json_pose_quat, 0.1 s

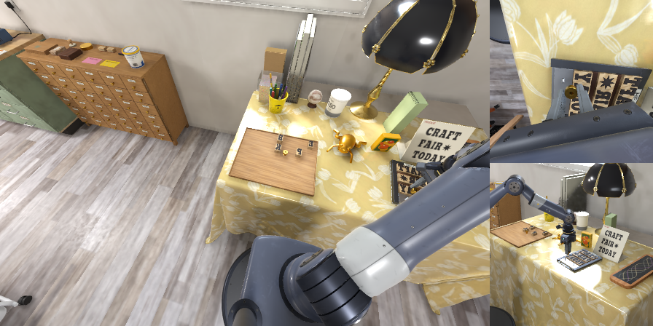R 500 -406 81, 1 0 -100, 96 28 1, 24. Base. Camera 10 170 751, 54 15 -83, 26 -96 0
{"arm": {"position": [0.500, -0.406, 0.081], "rotation": [0.003, 0.598, 0.801, 0.002], "gripper": 0.024}, "base": [0.000, 0.000, 0.000]}

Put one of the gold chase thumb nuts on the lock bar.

{"arm": {"position": [0.483, -0.451, 0.081], "rotation": [0.004, 0.578, 0.816, -0.002], "gripper": 0.017}}
